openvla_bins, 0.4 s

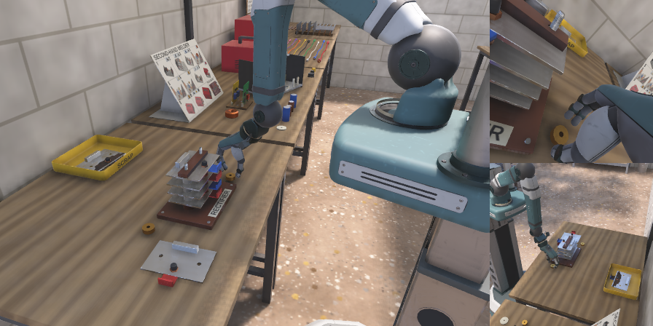R -43 21 1019, -2 87 49, -78 -32 54, 43, tips 16 18 124, 24 76 125, 6 76 125. Base. Camera 552, 2 -87 -49

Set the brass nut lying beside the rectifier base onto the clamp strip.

128 138 133 128 128 128 114 128 128 128 128 128 128 128 128 128 128 128 128
